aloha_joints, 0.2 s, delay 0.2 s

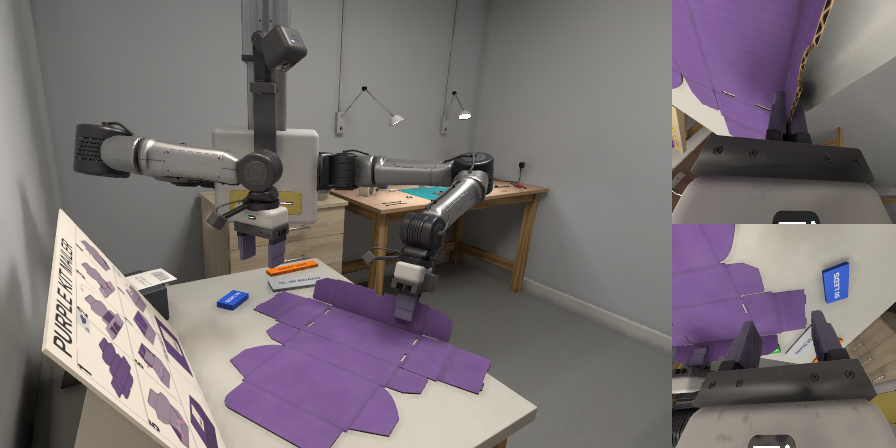R joints 104 14 -96 96 -77 86 -65, 484 21 142, 0 0 -100, -57 -82 0, 62. L joints 104 62 -116 110 87 -56 -78, 526 315 33, 28 -20 -94, -76 55 -34, 3. Torso joints 396. Base. Camera 1232 89 437, -95 10 -29, 9 99 4
[1.815, 1.089, -2.025, 1.918, 1.523, -0.972, -1.368, 0.03, 1.811, 0.244, -1.674, 1.669, -1.339, 1.509, -1.127, 0.66, 0.396, 0.000, 0.000, 0.000]

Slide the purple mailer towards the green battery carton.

[1.837, 1.098, -2.049, 1.966, 1.499, -0.975, -1.310, 0.00, 1.810, 0.244, -1.674, 1.670, -1.340, 1.508, -1.126, 0.66, 0.396, 0.000, 0.000, 0.000]
